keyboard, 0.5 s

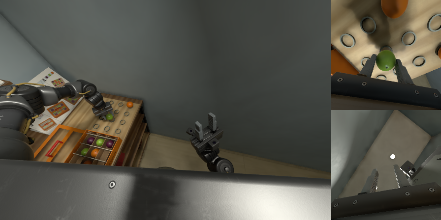R 122 299 158, -29 -94 19, -84 15 -51, 40. L -421 708 419, 0 100 0, 85 0 53, 48. Base. Camera 781, 0 83 56, 100 0 0

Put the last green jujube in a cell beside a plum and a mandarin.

L> d5 r44 s96 x6
